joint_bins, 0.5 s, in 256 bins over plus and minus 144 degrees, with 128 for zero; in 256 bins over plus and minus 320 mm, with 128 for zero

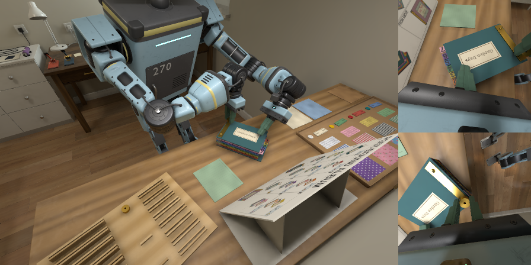R joints 84 1 -73 92 64 -106 6, 407 66 75, 0 -1 -100, -98 21 0, 22. L joints 67 25 -38 79 -96 85 -75, 548 99 67, -5 -69 -72, -95 25 -17, 0. Torso joints 456. Base. Camera 803 -449 600, -55 47 -69, 67 74 -3

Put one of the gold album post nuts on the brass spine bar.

122 125 135 128 120 122 178 0 128 128 128 128 128 128 128 0 128 128 128 128
